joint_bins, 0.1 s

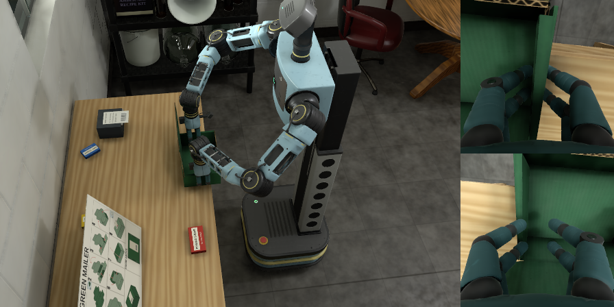R joints 66 29 -90 91 68 -80 -30, 452 -88 873, 0 -1 -100, -9 100 -1, 28, tips 18 -22 130, 19 23 131, -19 23 131, -19 -22 131. L joints 45 31 -74 91 52 -82 -28, 432 116 813, 0 0 -100, -9 100 0, 8, tips 19 12 132, 19 -13 132, -19 -17 131, -19 9 131. Torso joints 777. Base. Camera 469 1278 2395, -8 -63 -77, -99 12 1

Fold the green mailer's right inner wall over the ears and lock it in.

128 128 128 128 128 128 128 72 128 128 128 128 128 128 128 128 128 128 128 128 128 128 128 128 128 128 128 6 128 124 127 128 134 126 128 133 126 128 125 126 128 128 128 128
